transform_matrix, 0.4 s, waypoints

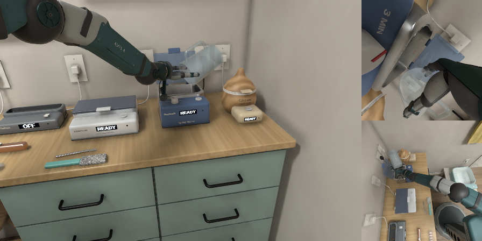R 632 662 944, 96 24 -14, -25 96 -10, 96, tips 15 -14 122, 22 103 125, 4 100 126. Camera 455 -226 1198, 13 88 -46, 99 -17 -4
matrix: -0.109 -0.254 0.961 0.632 -0.133 0.962 0.239 0.662 -0.985 -0.102 -0.139 0.944; gripper: 0.096; thumb: 0.015 -0.014 0.122; index: 0.022 0.103 0.125; middle: 0.004 0.100 0.126

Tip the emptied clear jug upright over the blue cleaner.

matrix: -0.088 -0.253 0.964 0.631 -0.148 0.960 0.238 0.661 -0.985 -0.122 -0.122 0.944; gripper: 0.085; thumb: 0.014 0.020 0.126; index: 0.021 0.077 0.129; middle: 0.004 0.082 0.125
